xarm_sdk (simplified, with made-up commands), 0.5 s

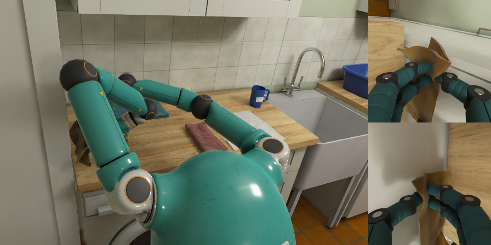R 577 253 121, 10 70 -71, 1 -72 -70, 3, tips 0 -16 145, 12 4 147, -12 4 147. L 428 258 121, 15 81 -57, -4 58 81, 1, tips 0 14 145, 12 -5 146, -12 -3 146. Camera -460 416 738, 75 -44 -49, -45 -89 10
right.set_servo_cartesian([577.0, 253.3, 120.7, -135.5, -4.7, -3.7])
right.set_gripper_position(18)
right.move_thumb(0.0, -15.7, 144.7)
right.move_index(11.5, 3.8, 146.6)
right.move_middle(-11.5, 4.5, 146.6)
left.set_servo_cartesian([428.1, 257.7, 120.7, 125.1, 7.0, 174.1])
left.set_gripper_position(5)
left.move_thumb(0.0, 13.7, 145.3)
left.move_index(11.5, -5.3, 145.5)
left.move_middle(-11.5, -3.0, 146.4)

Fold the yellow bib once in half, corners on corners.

right.set_servo_cartesian([576.1, 228.9, 83.8, -139.4, -3.5, -3.1])
right.set_gripper_position(0)
right.move_thumb(0.0, -6.1, 141.4)
right.move_index(11.5, -3.9, 143.1)
right.move_middle(-11.5, -3.4, 143.1)
left.set_servo_cartesian([426.5, 234.0, 83.7, 129.1, 6.9, 174.5])
left.set_gripper_position(0)
left.move_thumb(0.0, 2.9, 140.9)
left.move_index(11.5, 1.1, 142.7)
left.move_middle(-11.5, 5.4, 142.6)
